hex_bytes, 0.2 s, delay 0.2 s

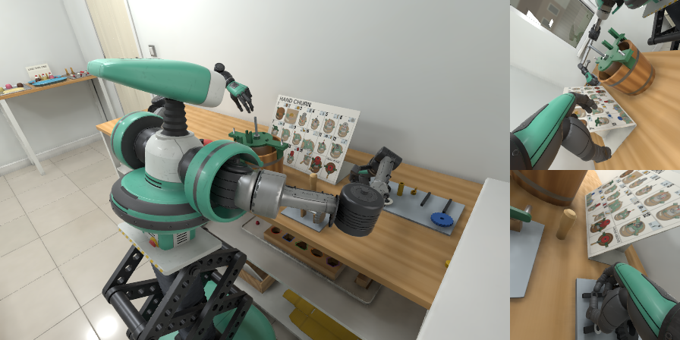R 332 658 874, 0 100 1, -29 -1 96, 2, tips 18 33 106, 18 58 108, 6 43 69, -10 40 61, -22 40 55. L -84 446 1299, 37 93 -3, -50 23 83, 76, tips 16 -1 124, 24 -93 126, 6 -92 125, -10 -40 66, -21 -39 60. Base. Camera 669, -5 52 86, 100 9 0

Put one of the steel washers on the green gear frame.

80B7FE727800800800FEB80080080080080080080080080080080080080080080080080080080080080034F800800800800800800800800800800800800800800800800800800
